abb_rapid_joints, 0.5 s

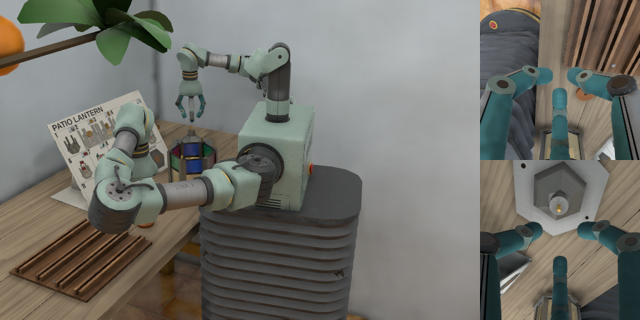R joints 116 72 -104 91 -125 125 -15, 438 -498 135, -1 1 -100, -98 18 1, 44, tips 0 -30 147, 26 15 147, -26 15 146. L joints 100 54 -72 133 -115 131 61, 337 234 159, 0 0 -100, 90 44 0, 19, tips 0 18 146, 15 -9 146, -14 -9 147. Torso joints 240. Base. Camera -176 1331 854, 20 -88 -43, -97 -23 1
T_ROB_R: MoveAbsJ [116.0,72.4,-104.4,91.0,-125.5,125.2,-15.4], vmax, fine, tool0;
T_ROB_R: g_MoveTo 43.7;
T_ROB_R: Set_thumb [0.0,-29.9,146.6];
T_ROB_R: Set_index [25.7,15.0,146.7];
T_ROB_R: Set_middle [-25.8,15.2,146.4];
T_ROB_L: MoveAbsJ [100.2,54.4,-72.2,133.1,-115.3,131.2,60.9], vmax, fine, tool0;
T_ROB_L: g_MoveTo 18.6;
T_ROB_L: Set_thumb [0.0,17.6,146.3];
T_ROB_L: Set_index [14.9,-9.0,146.3];
T_ROB_L: Set_middle [-14.5,-8.7,146.6];
Set_torso [240.5];
Set_base [0.0,0.0,0.0];

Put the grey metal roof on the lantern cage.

T_ROB_R: MoveAbsJ [111.9,73.1,-104.1,88.3,-124.6,119.5,-16.3], vmax, fine, tool0;
T_ROB_R: g_MoveTo 43.9;
T_ROB_R: Set_thumb [0.0,-29.9,146.1];
T_ROB_R: Set_index [25.7,15.1,146.6];
T_ROB_R: Set_middle [-26.3,15.4,146.3];
T_ROB_L: MoveAbsJ [100.2,54.3,-72.2,133.1,-115.3,131.2,60.9], vmax, fine, tool0;
T_ROB_L: g_MoveTo 19.2;
T_ROB_L: Set_thumb [0.0,17.6,146.1];
T_ROB_L: Set_index [15.3,-9.1,145.9];
T_ROB_L: Set_middle [-14.2,-8.5,146.3];
